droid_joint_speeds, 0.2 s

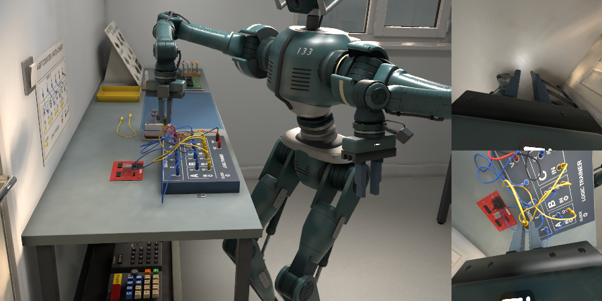R joints 110 50 -108 112 -80 82 14, 426 -207 180, 1 1 -100, -71 71 0, 10. L joints 125 95 -117 120 -99 100 -81, 330 463 180, 4 17 -98, 97 -26 -1, 26. Torso joints 382. Base. Camera 1180 989 628, -60 -72 -36, -78 63 4

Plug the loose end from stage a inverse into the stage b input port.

[0.09, -0.66, -0.06, 0.18, 0.19, 0.42, -0.51, 1.00, 0.00, 0.00, 0.00, 0.00, 0.00, 0.00, 0.01, 0.76, 0.002, 0.000, 0.000, 0.00]
